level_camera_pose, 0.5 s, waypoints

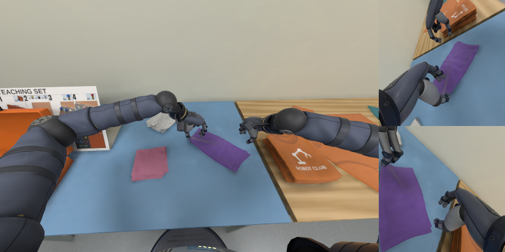R 252 437 358, 0 100 1, -11 -1 99, 39, tips 15 21 124, 24 75 125, 6 75 125, -10 40 66, -21 39 59. L 26 437 365, 0 100 -1, -93 0 -37, 40, tips 15 -19 124, 24 -75 126, 6 -74 125, -10 -40 66, -21 -39 59. Base. Head -3 46. Camera 532, 0 72 70, 100 0 0
R563609339500600501489499599039t500500500i500500500m500500500r500500500l500500500 L507609341500600499407500463040t500500500i500500500m500500500r500500500l500500500 B500500500 E500500

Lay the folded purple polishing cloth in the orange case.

R562621330500600501539499592040t500498501m500499500 L518621359501600501431501428040i500501500
